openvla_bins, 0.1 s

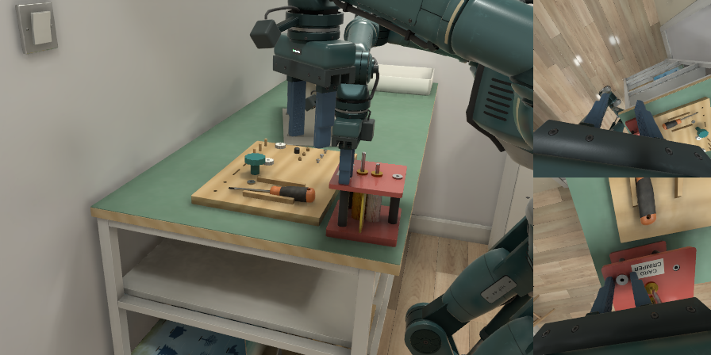R 156 -6 1009, -1 92 39, 30 -36 88, 29. L 56 -60 675, -1 92 39, -53 -34 78, 46. Base. Camera 1310, 1 -92 -39

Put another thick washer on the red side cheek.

128 127 127 128 128 128 66 128 128 128 128 128 128 107 128 128 128
